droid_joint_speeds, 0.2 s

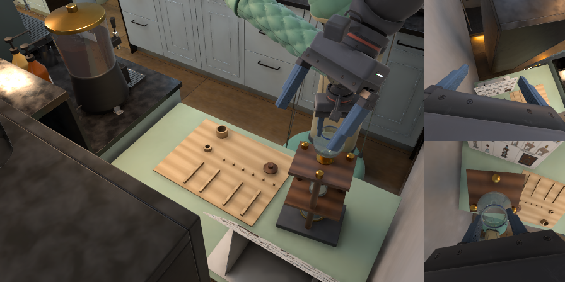R joints 97 3 -102 81 -82 79 -133, 775 236 420, 0 0 -100, 50 -87 0, 53. L joints 124 -12 134 51 71 62 123, 1131 299 773, 56 -20 -81, -40 -91 -6, 110. Torso joints 900. Camera 1534 449 1164, -53 -46 -72, -60 80 -7

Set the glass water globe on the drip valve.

[-0.01, 0.00, 0.00, -0.01, 0.00, 0.00, -0.01, 0.36, 0.00, 0.00, 0.00, 0.00, 0.00, 0.00, 0.00, 0.00, 0.000]
